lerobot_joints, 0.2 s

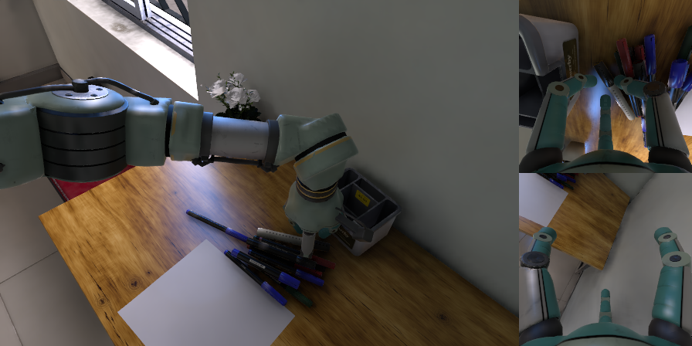R joints 30 -3 -24 123 66 -119 125, 512 47 207, 55 59 -59, 74 -67 2, 142, tips 0 -82 147, 71 41 147, -71 41 147. L joints 65 42 -64 40 -141 91 -133, 603 520 26, 8 10 -99, -20 -97 -12, 30, tips 0 23 147, 20 -12 147, -20 -11 146. Torso joints 348. Camera 513 149 569, -1 69 -72, 100 5 3
{"right_j1.pos": 30.1, "right_j2.pos": -2.6, "right_j3.pos": -23.8, "right_j4.pos": 123.4, "right_j5.pos": 66.4, "right_j6.pos": -119.5, "right_j7.pos": 125.2, "right_grip.pos": 100, "right_thumb_x.pos": 0.0, "right_thumb_y.pos": -81.8, "right_thumb_z.pos": 146.7, "right_index_x.pos": 70.7, "right_index_y.pos": 40.8, "right_index_z.pos": 146.7, "right_middle_x.pos": -70.7, "right_middle_y.pos": 40.8, "right_middle_z.pos": 146.7, "left_j1.pos": 65.4, "left_j2.pos": 42.1, "left_j3.pos": -63.9, "left_j4.pos": 39.9, "left_j5.pos": -141.0, "left_j6.pos": 91.0, "left_j7.pos": -132.7, "left_grip.pos": 21, "left_thumb_x.pos": 0.0, "left_thumb_y.pos": 23.1, "left_thumb_z.pos": 146.7, "left_index_x.pos": 20.0, "left_index_y.pos": -11.5, "left_index_z.pos": 146.6, "left_middle_x.pos": -19.8, "left_middle_y.pos": -11.4, "left_middle_z.pos": 146.4, "t1.pos": 347.8}

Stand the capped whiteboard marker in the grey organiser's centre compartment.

{"right_j1.pos": 30.0, "right_j2.pos": -2.6, "right_j3.pos": -23.8, "right_j4.pos": 123.4, "right_j5.pos": 66.3, "right_j6.pos": -119.4, "right_j7.pos": 125.2, "right_grip.pos": 100, "right_thumb_x.pos": 0.0, "right_thumb_y.pos": -81.8, "right_thumb_z.pos": 146.7, "right_index_x.pos": 70.7, "right_index_y.pos": 40.8, "right_index_z.pos": 146.8, "right_middle_x.pos": -70.7, "right_middle_y.pos": 40.8, "right_middle_z.pos": 146.8, "left_j1.pos": 64.5, "left_j2.pos": 41.2, "left_j3.pos": -63.5, "left_j4.pos": 37.9, "left_j5.pos": -140.6, "left_j6.pos": 89.1, "left_j7.pos": -132.9, "left_grip.pos": 21, "left_thumb_x.pos": 0.0, "left_thumb_y.pos": 23.1, "left_thumb_z.pos": 146.7, "left_index_x.pos": 20.6, "left_index_y.pos": -12.1, "left_index_z.pos": 147.2, "left_middle_x.pos": -19.7, "left_middle_y.pos": -11.2, "left_middle_z.pos": 146.6, "t1.pos": 347.8}
